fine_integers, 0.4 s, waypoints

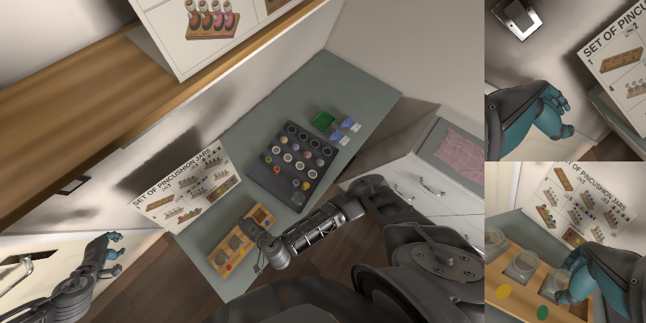R 187 -35 91, 0 -1 -100, 90 43 0, 43, tips 15 17 124, 23 74 125, 6 75 125, -10 43 56. L 296 429 209, 0 2 -100, -96 -28 -1, 29, tips 15 -25 124, 24 -69 125, 6 -69 126, -10 -40 66. Base. Head -19 69. Camera 213 -18 871, 34 -12 -93, -33 -94 0
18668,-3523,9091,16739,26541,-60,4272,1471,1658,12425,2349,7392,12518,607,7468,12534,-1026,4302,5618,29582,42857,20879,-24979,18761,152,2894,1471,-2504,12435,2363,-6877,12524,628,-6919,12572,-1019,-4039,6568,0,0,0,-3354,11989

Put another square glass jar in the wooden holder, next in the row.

18659,-3482,8147,16739,26550,-51,2820,1701,4565,11710,2184,5958,12217,585,6012,12114,-1021,4219,5672,29588,42851,20878,-24979,18762,151,2936,1460,-2477,12439,2344,-6924,12589,626,-6936,12578,-1017,-4039,6578,7,-15,-4,-3341,11985
